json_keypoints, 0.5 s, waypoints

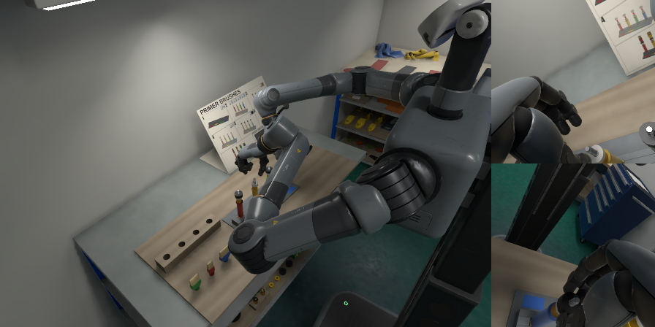R 493 -93 156, 0 0 -100, -87 48 -1, 22, tips 17 26 124, 25 65 125, 6 64 125, -13 40 66. L 514 65 199, 0 0 -100, -99 -16 0, 34, tips 17 -22 123, 26 -72 125, 6 -72 124, -13 -41 66. Camera 38 711 875, 48 -61 -63, -81 -58 -6
{"right": {"points": [492.5, -93.0, 276.3, 511.3, -103.6, 156.4, 474.7, -83.3, 156.1], "thumb": [16.5, 26.3, 123.6], "index": [25.2, 65.4, 124.6], "middle": [5.6, 64.0, 124.6], "ring": [-13.1, 40.2, 66.3]}, "left": {"points": [514.6, 65.5, 318.7, 487.6, 60.9, 198.8, 540.7, 69.3, 198.6], "thumb": [16.8, -21.7, 123.1], "index": [25.8, -71.8, 124.6], "middle": [5.6, -72.1, 124.5], "ring": [-13.1, -40.6, 66.4]}}

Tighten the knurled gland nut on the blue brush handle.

{"right": {"points": [492.8, -92.8, 276.1, 500.4, -102.1, 156.1, 485.5, -84.8, 156.0], "thumb": [20.8, 62.0, 109.0], "index": [24.2, 47.5, 118.4], "middle": [5.6, 48.1, 116.9], "ring": [-13.2, 40.3, 61.3]}, "left": {"points": [514.8, 65.2, 318.4, 487.9, 60.7, 198.5, 540.6, 69.0, 198.2], "thumb": [16.8, -22.3, 123.0], "index": [25.8, -72.0, 124.4], "middle": [5.6, -71.6, 124.7], "ring": [-13.4, -40.7, 66.0]}}
